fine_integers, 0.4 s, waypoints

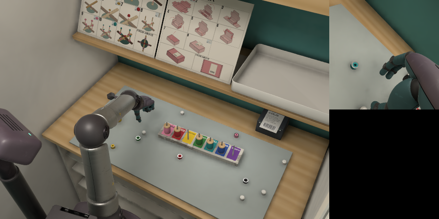R 580 61 103, 1 -1 -100, 100 -7 1, 52, tips 15 14 124, 23 80 125, 7 81 126, -10 41 65, -22 39 58. Base. Camera -416 -421 1277, 65 24 -72, 31 -95 -4
57988,6107,10310,22900,21326,-31,5170,1478,1353,12420,2350,7982,12538,653,8063,12551,-980,4099,6495,-2158,3892,5825,0,0,0

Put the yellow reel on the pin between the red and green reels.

59275,19862,7772,22197,22166,-107,5193,1493,1379,12422,2344,8032,12531,649,8118,12539,-980,3995,6564,-2059,3889,5952,5,21,0
